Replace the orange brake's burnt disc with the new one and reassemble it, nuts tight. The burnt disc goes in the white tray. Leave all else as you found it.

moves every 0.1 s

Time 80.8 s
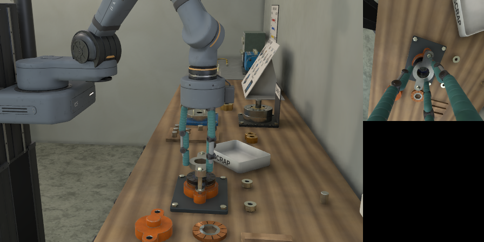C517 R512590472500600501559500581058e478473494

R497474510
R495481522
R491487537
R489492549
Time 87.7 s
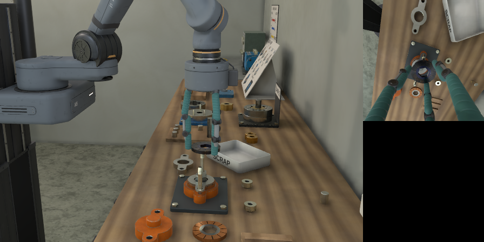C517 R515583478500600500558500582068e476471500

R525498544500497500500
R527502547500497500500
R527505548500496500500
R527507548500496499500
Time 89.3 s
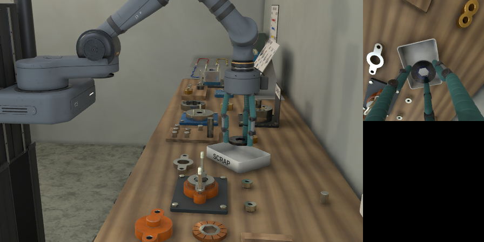C517 R543596526500600499547500588068e497484529

R494520499500500501500
R496526500
R499527500
R500521500
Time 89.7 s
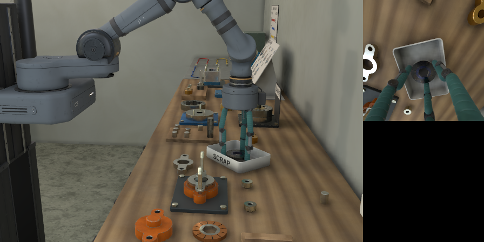C517 R541608526499600499547501588068e501490529

R500513500
R499506500
hold
hold
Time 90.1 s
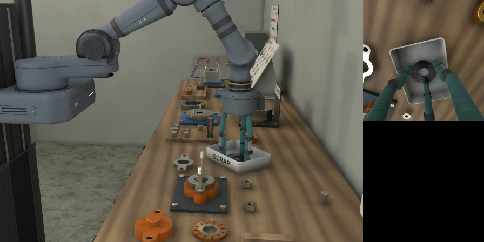C517 R541610526500600500547501588068e503492529

hold
R500501500500500500510
hold
hold
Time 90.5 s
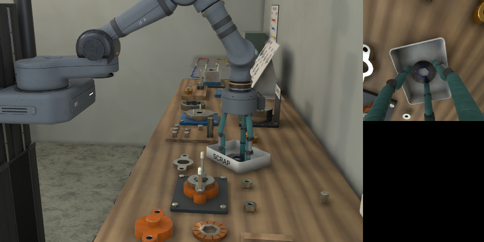C517 R541610526500600500547500588075e503492529

hold
hold
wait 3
R500487500
R500474499
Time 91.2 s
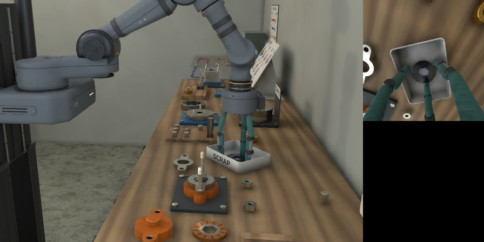C517 R541608526500600500547501588078e502490529

R498468495500501500500
R496469488500502500500
R493471473500503500500
R489473458500505501500
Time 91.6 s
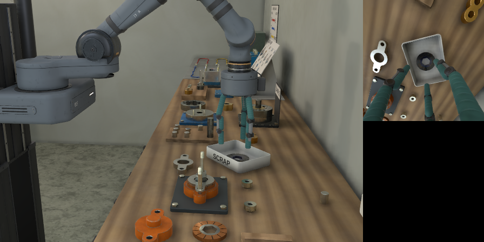C517 R539595520500600499549500587078e495482525

R486477449500507501500
R485480447500507500500
R484484446500507500500
R484487445500508501500
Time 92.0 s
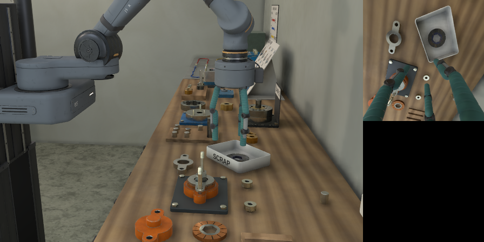C517 R533585497501600500558500581078e487476512

R485489444499508501500
R485491444499507500503
R484494445500507500500
R484496444500508500500
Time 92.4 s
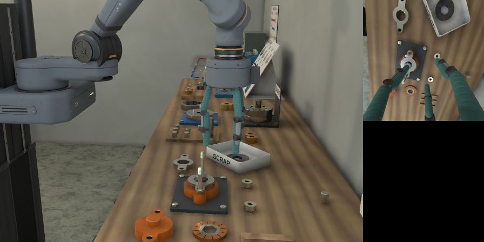C517 R526581473500600500567500574081e482475497

R485499443500508500500
R485503444500507500500
R484508444499507500500
R485514447499507500500
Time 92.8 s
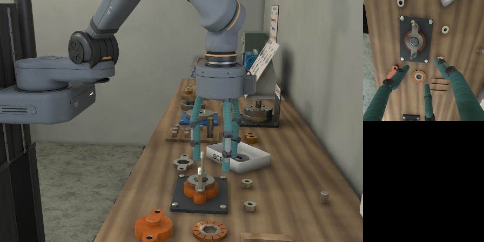C517 R519582448500600500575500566081e480479481

R487523452500507500500
R490531460500505500500
R494532475499503500500
R498527490
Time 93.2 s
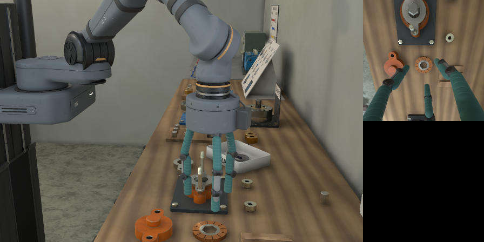C517 R514595430499600501580500559081e480489466

R500515498
hold
hold
hold
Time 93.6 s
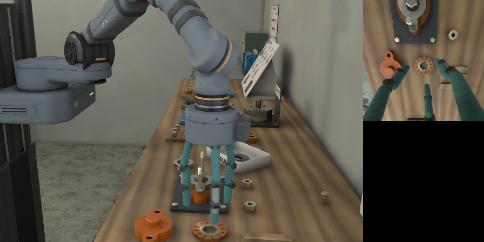C517 R514598430500600500580500559081e481491465

hold
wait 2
R501500501
hold
hold
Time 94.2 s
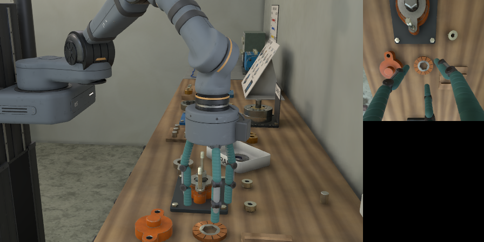C517 R514598430500600500580500559081e481491466

hold
R500509499500501500500
R500519499
R500523499
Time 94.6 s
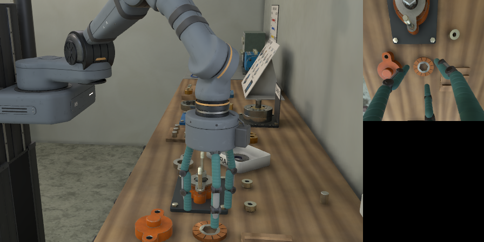C517 R514603430500600500581500559081e482493464

R501522499500500499500
R500518500
R499513500
R500507500
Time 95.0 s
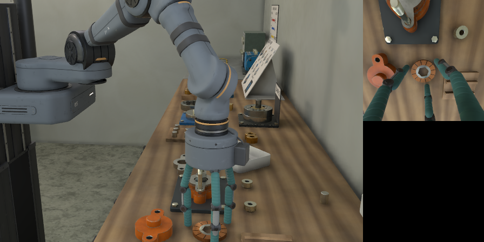C517 R514611430500600500581500559081e484498462

hold
hold
R500500500500500500460
R500500500500500500460
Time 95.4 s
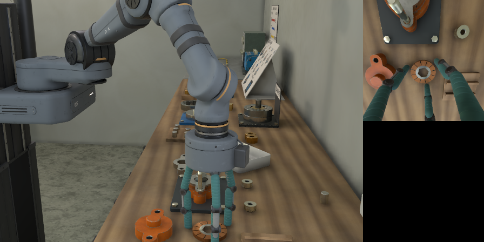C517 R514611430500600500581500559080e484498462

R500500500500500500460
R499500500500500500460
R500500500500500500490
R500500500500500500490
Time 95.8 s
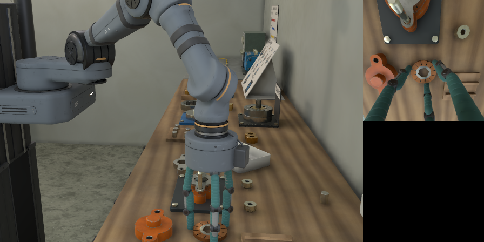C517 R514611430500600500581500559068e484498462

R500500500500500500490
hold
hold
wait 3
R500500499
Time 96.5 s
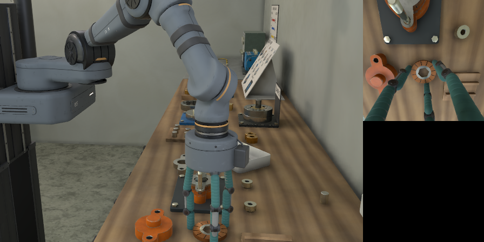C517 R514611430500600500581500559068e484498462

hold
hold
hold
R500488500
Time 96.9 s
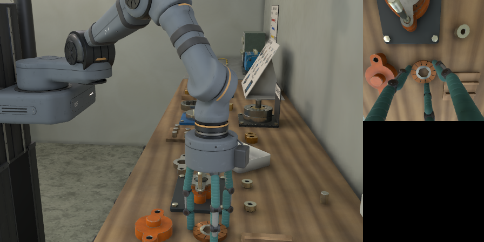C517 R514611429500600500581500559068e484498462

R499474501
R499460505500499500500
R499453511501498500500
R499453523501495501500e490471528
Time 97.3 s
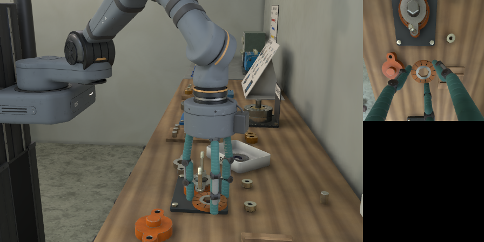C517 R514593432501600500579499561068e480488467

R498458535500492501500
R497468547500490501500
R496479554501489501500
R496492556501489501500
